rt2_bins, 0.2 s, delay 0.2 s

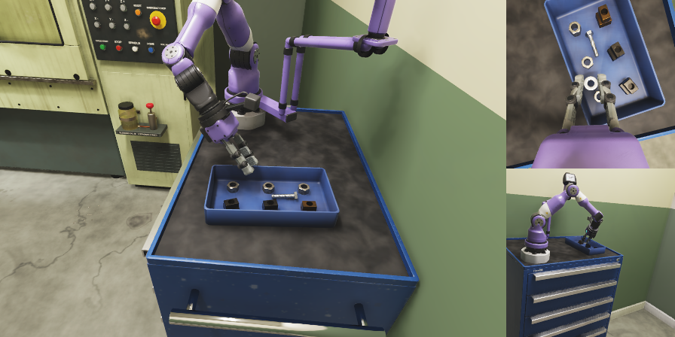R 201 303 1032, -35 48 -80, 81 59 -1, 22. Camera 513 714 1386, -51 -64 -58, -80 60 4

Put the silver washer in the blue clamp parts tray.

0 128 128 128 128 128 128 254
